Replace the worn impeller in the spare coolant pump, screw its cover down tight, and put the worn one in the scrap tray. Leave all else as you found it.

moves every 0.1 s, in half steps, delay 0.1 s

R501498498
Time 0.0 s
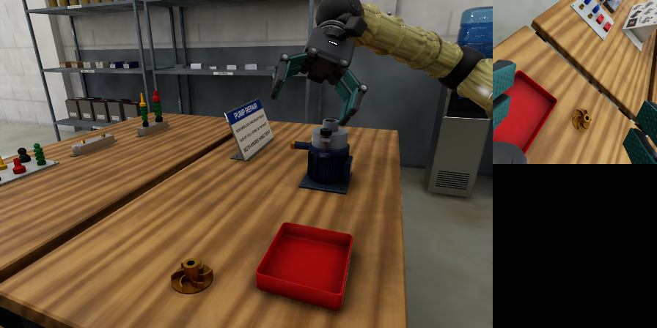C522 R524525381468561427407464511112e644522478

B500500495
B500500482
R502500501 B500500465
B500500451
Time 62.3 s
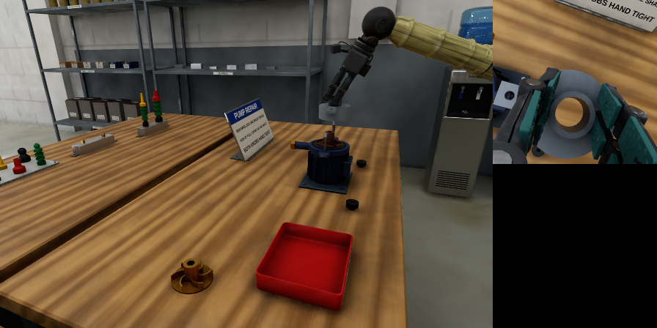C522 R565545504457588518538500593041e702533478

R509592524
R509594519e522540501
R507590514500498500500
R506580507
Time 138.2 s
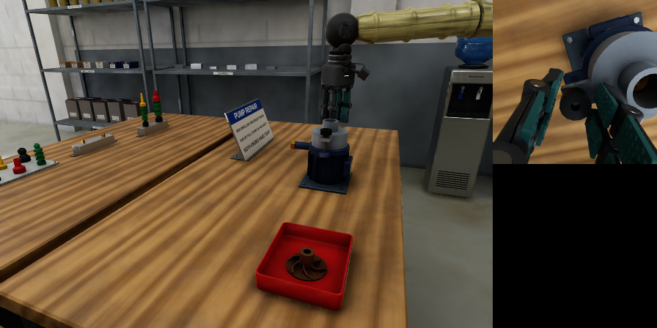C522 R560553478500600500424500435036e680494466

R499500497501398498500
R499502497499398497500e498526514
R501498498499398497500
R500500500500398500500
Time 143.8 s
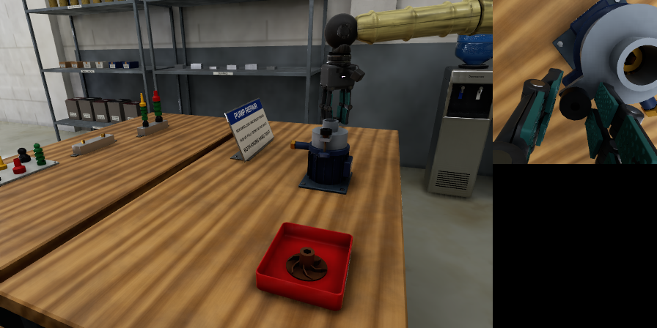C522 R560554478500600500406500467037e680491465

R501500498500396500500
R500500500501396498500e501528516
R499500497501398498500
R499500497498398499500e499524513
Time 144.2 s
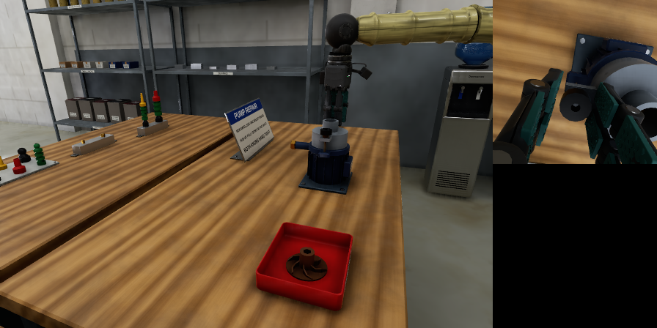C522 R560554478500600501458501409037e680498468

R499498497499398497500
R500500500501400498500e499524511
R498500499500398500500
R500500500500398500500
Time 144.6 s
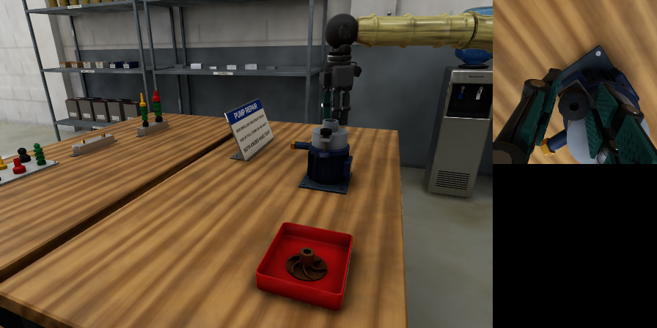C522 R560554478500600500534500406037e680503471

R499498497500398500500e498520510
R499498497501400498500
R500500500501400498500
R501500498498398499500e498520508
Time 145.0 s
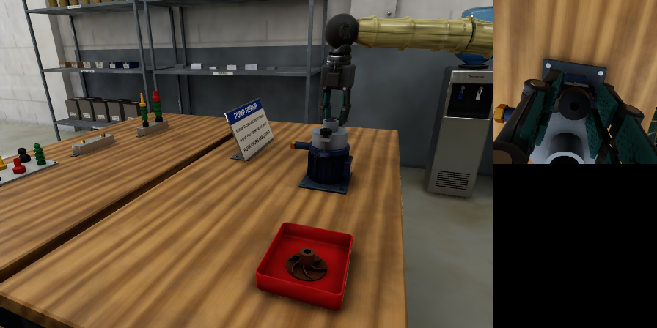C522 R560554478500600500585500448037e680507473

R499498497498398499500
R498500499501398498500
R499498497501410498500e499516506
R501498498500428500500
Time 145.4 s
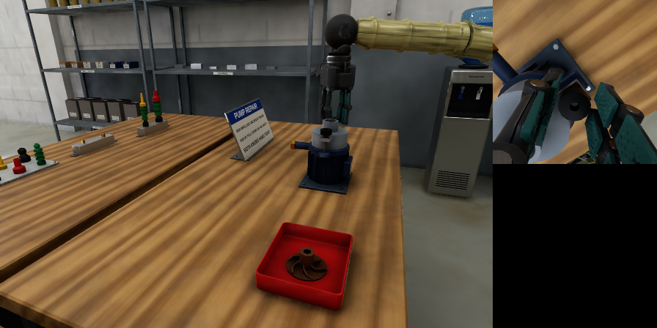C522 R560554478500600500595499531037e680510474

R500500500500454500500
R500498500500480500500
R499498497
hold
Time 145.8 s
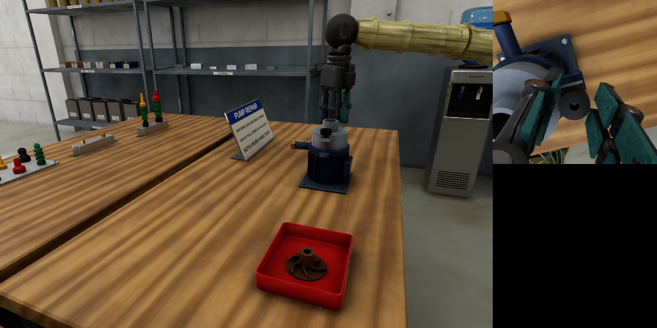C522 R560554478500600500582500557037e679512475

hold
hold
R499498497500522500479
R501498498500546500500
R501498498500568500500e503492497
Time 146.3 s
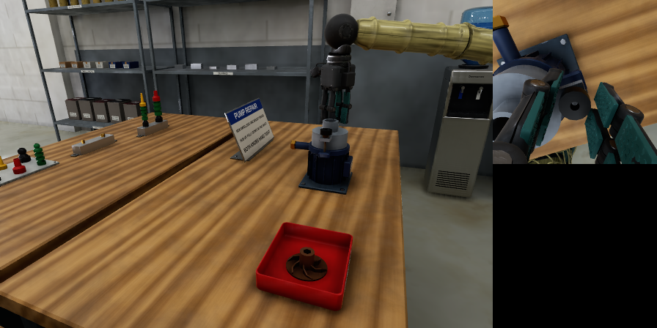C522 R560554478500600500588500547032e679512475

R501500498502588501500
R501500498502596501500
R501500498499596502500e502488495
R501498498499598502500
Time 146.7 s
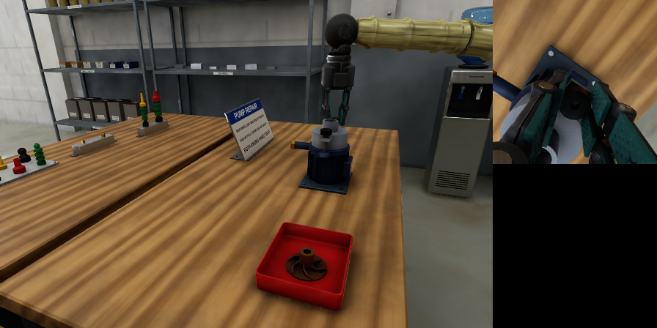C522 R560554478500600500599500483026e680509473

R501498498501598503500e502488495
R501498498501598503500
R501498498501596503500
R503498499501596503500e505486494
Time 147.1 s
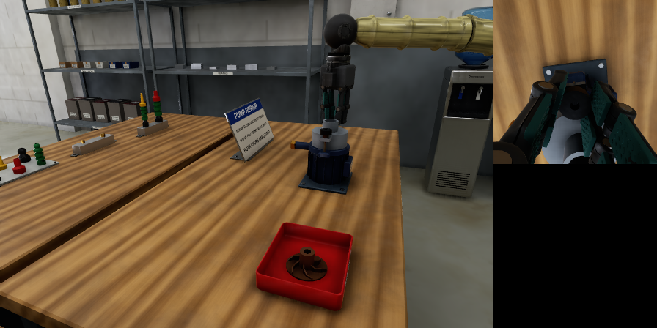C522 R560554478501600500561499421026e680505472

R503498499501596503500
R503498499502596501500e504482491
R503498499502598501500
R503498499502598501500e502480490
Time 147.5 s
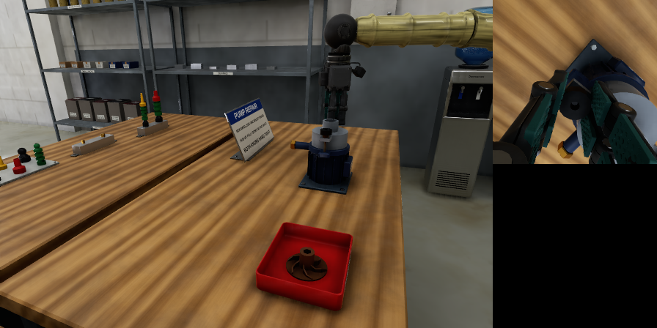C522 R560554478500600499492499400026e680502470

R503498499502596501500
R503498499502598501500e501476487
R503498499503598499500
R503498499503596499500e500474485
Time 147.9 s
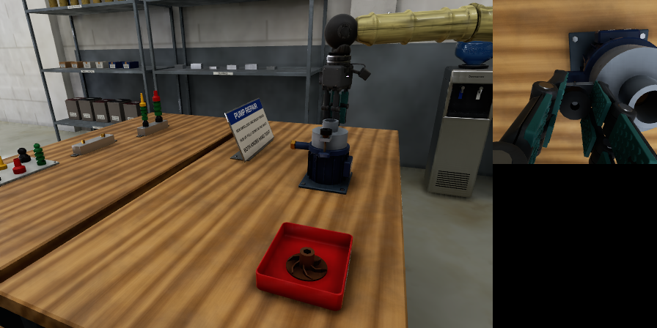C522 R560554478500600499426499433026e680497468

R503498499503596499500
R503498499503598499500e498470481
R503498499503594499500
R503498499503572499500
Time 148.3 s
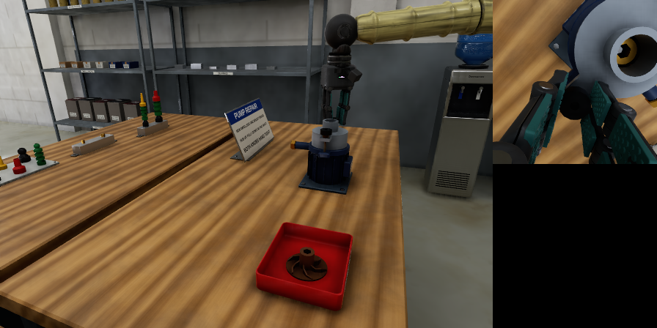C522 R560554478500600499401500490026e680491464

R501498498500482500500e502508505
hold
hold
hold
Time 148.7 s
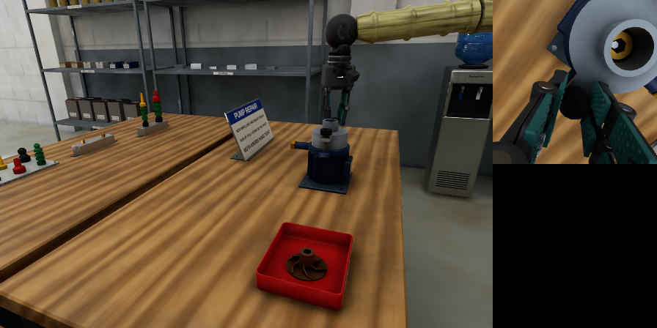C522 R560554478500600500400500500026e680490464

hold
R503498499500518500500
R503498497501538498500
R503498497501548498500e498484490
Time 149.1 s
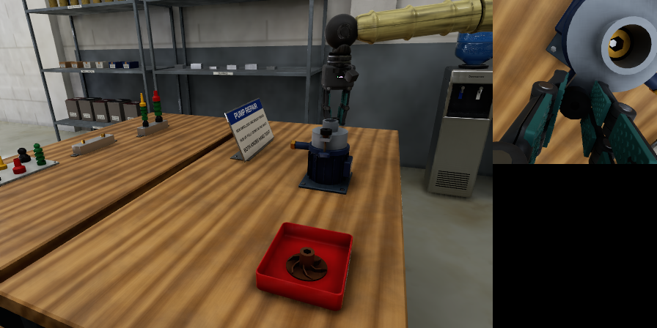C522 R560554478499600499400500508026e680490463

R503498497500548500500
R503498497500546500500
R503498497501542498500
R503498497501528498500
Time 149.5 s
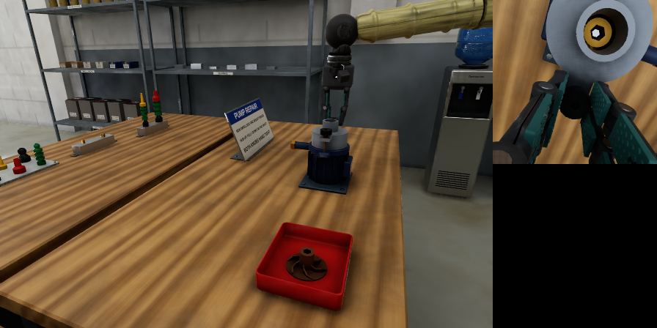C522 R560554478499600499408500539026e679486461

hold
hold
R501498498500500500500
hold
hold
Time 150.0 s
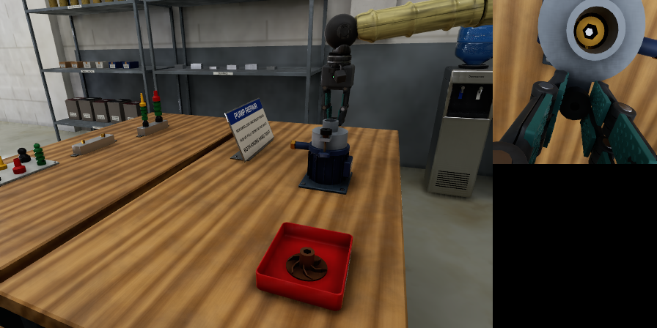C522 R560554478500600500411500545026e679485460

hold
R503498499500500500514
hold
hold
hold
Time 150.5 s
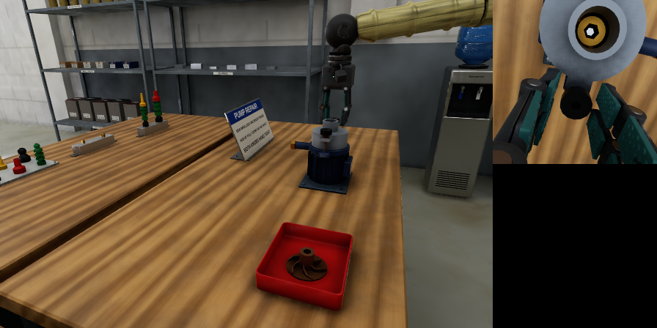C522 R560554478500600500411500545040e679485460

hold
R500482500500502500500
R501462498
R495456482501476498500e496492494
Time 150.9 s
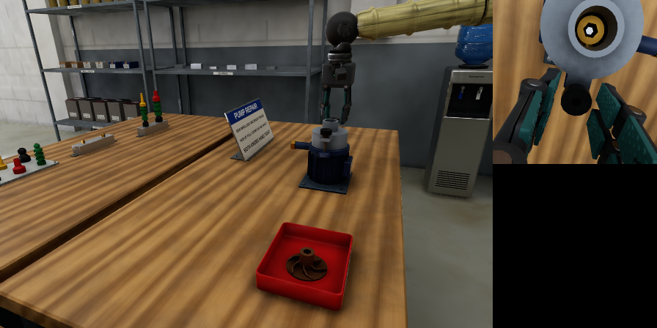C522 R560551478500600499411500546040e679484460

R484462462501444498500e491500500
R480476453500424500500e487506505
R479482451500410500500e487512509
R480488451500406500500e483516512
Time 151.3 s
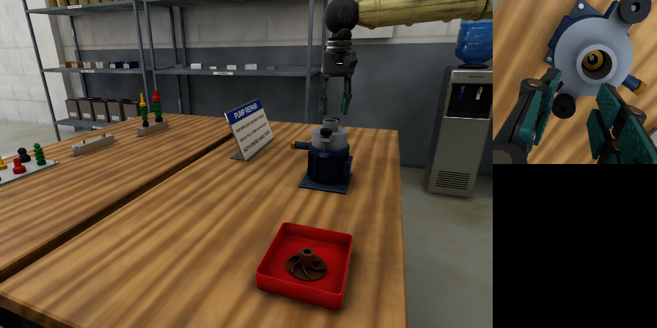C522 R557544470500600500400500503040e678484460

R480494453500406500500e482516511
R480500451500404500500e482516511
R480502451500404500500e480518511
R480508451499406497500e475518511
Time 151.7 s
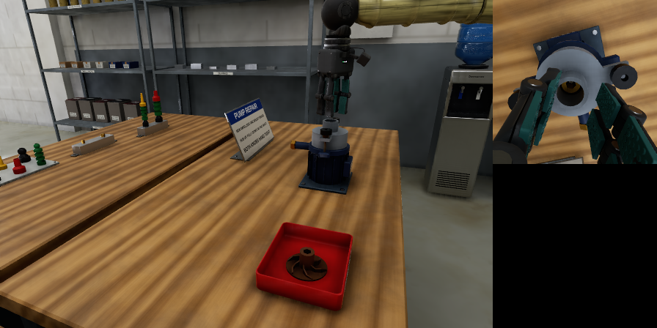C522 R553543460500600500424500435040e674487462

R479512449499406497500e473516510
R480518453500420500500e478514510
R483522459500438500500e481514509
R491526476500462500500
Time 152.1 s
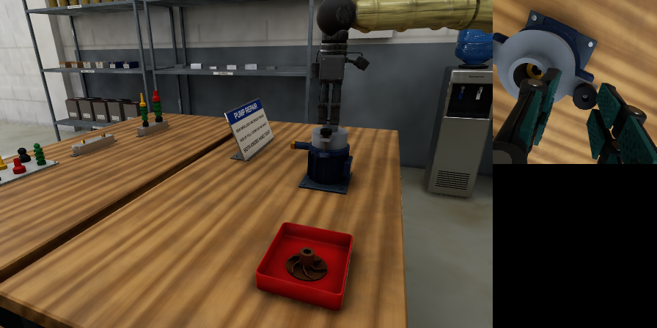C522 R549546450500600500478500402040e669490464

R495528491
R501526498
R501524498
R498516499
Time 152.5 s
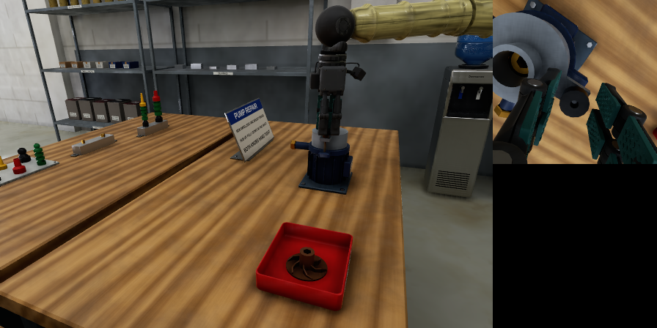C522 R548552448500600500490500401040e667492465

R498506499
hold
hold
R500498500500518500475
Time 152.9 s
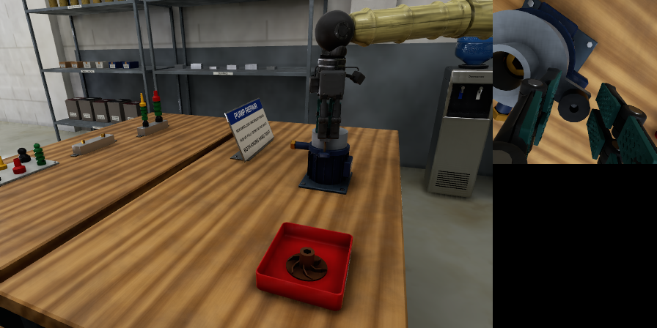C522 R548554448500600500489500401040e667493466

R500498500500540500500e502492495
R501498498499562502500
R502500501500580500500e504478486
R503500499500588500500
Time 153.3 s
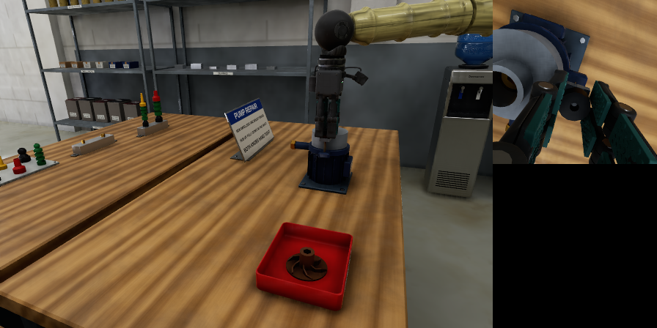C522 R547554447500600500456500410026e667491464

R503500499500586500500e501472483
R502500501500564500500
R504500502500542500500
R500500500500500500500
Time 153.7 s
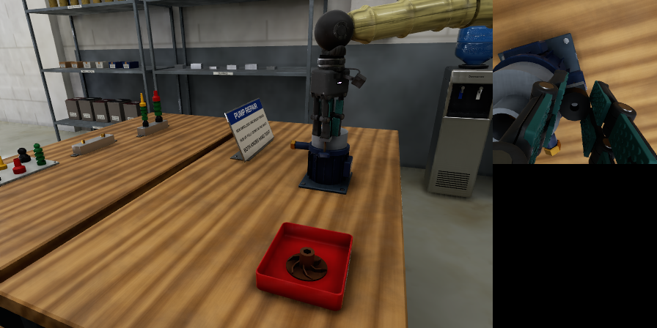C522 R547554447500600500416500445026e667485461

hold
hold
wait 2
R502500501500502500500
R502500501500518500500
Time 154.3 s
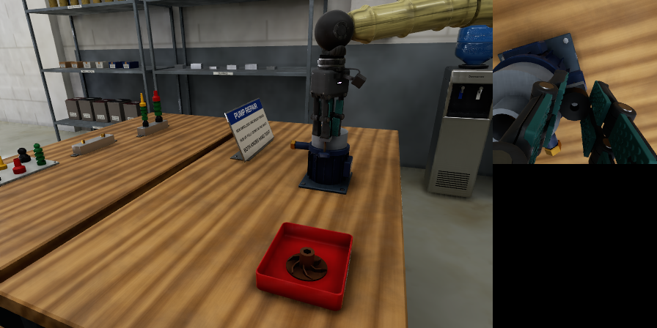C522 R547554447500600500418500443026e667485460

R504500502501538498500e501490494
R504500502500548500500
R504500502500548500500
R504500502500546500500
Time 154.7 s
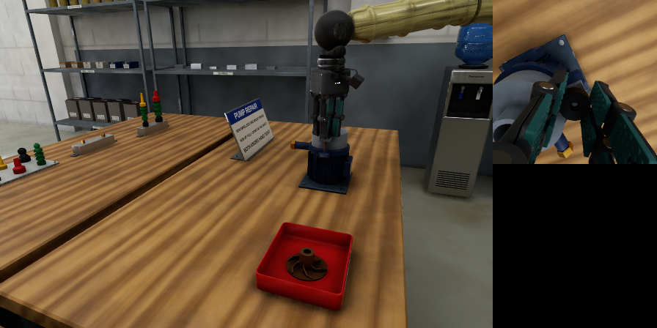C522 R547554447500600500408500462026e667483459

R504500502501540498500e501488489
R504500502501526498500
hold
hold
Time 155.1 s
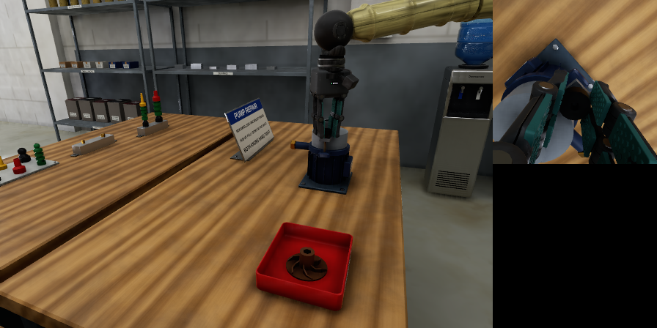C522 R547554447500600500401500485026e666481457

R501498498500500500500
hold
hold
hold
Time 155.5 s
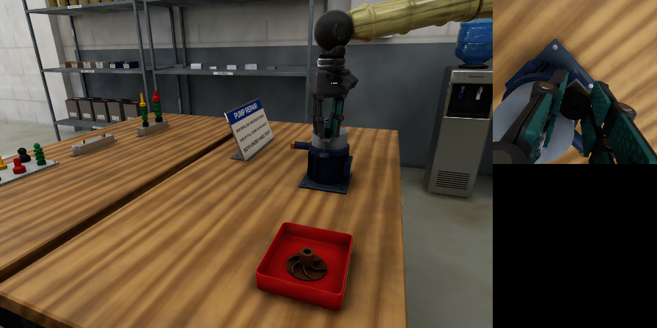C522 R547554447500600500401500486026e666480457

R502498501500500500514
hold
hold
hold
R499500497500500500504
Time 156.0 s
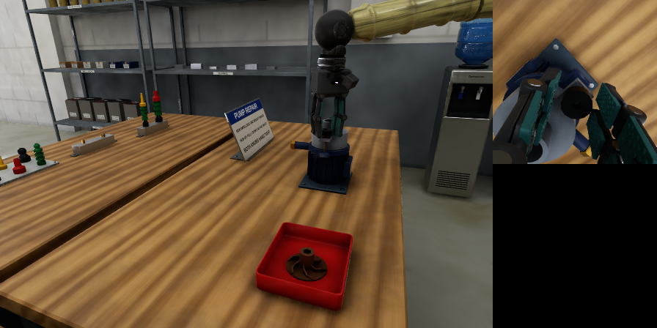C522 R547554448500600500401500486040e667480457

R501484498500504500500
R503462499500506500536
R510438493505502504500e523484488
R520426485510498511500e545482488
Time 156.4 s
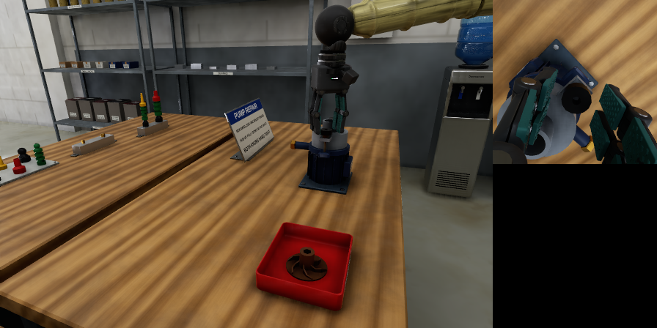C522 R547550448499600500401499488056e667479456

R536422475515498520500e573482485
R545426464518498524500e588498496
R553436456521498527500e589536521
R558448454521500527500e580568541
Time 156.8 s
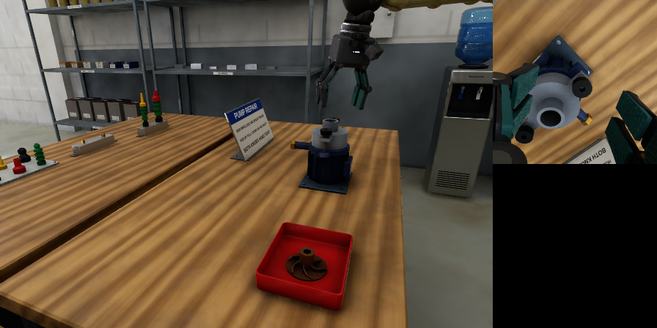C522 R555534442486599510402488486080e682476454

R566466453517502525500e566584548
R568478448516502523500e554586546
R558494454514502517500e535574538
R541506468508500510500e518554528
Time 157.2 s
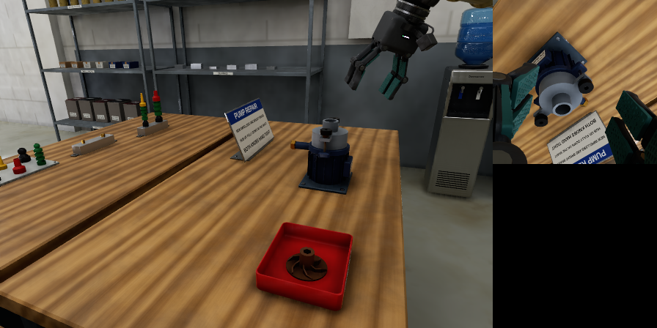C522 R569525432467591525406470484080e697493463

R522510481502500505500e508532517
Re501514507
hold
hold
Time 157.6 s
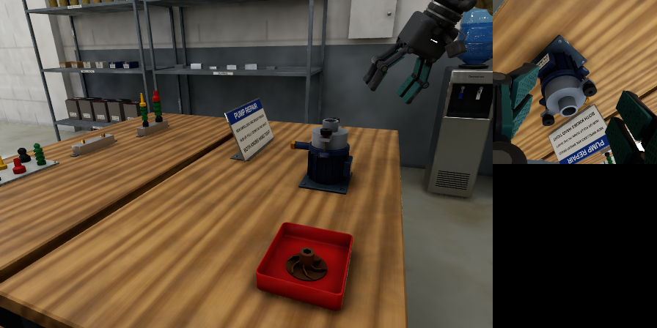C522 R575526428462588528408465483080e700501467

hold
hold
hold
hold
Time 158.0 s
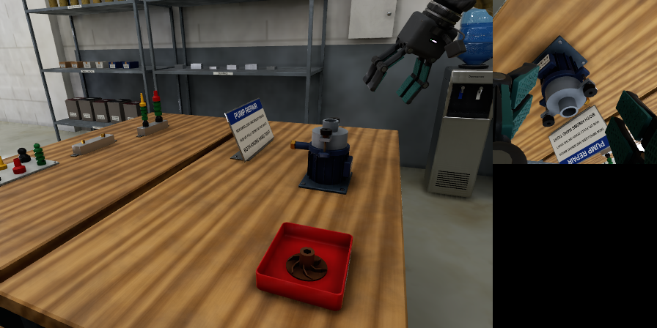C522 R575526428462588528408466483080e700501467

hold
hold
hold
hold
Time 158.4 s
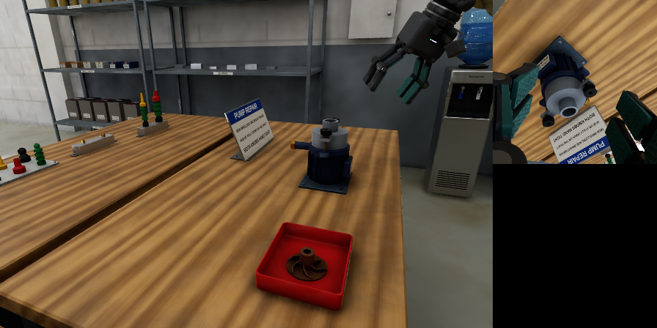C522 R575526428462588528408466483080e700501467

done
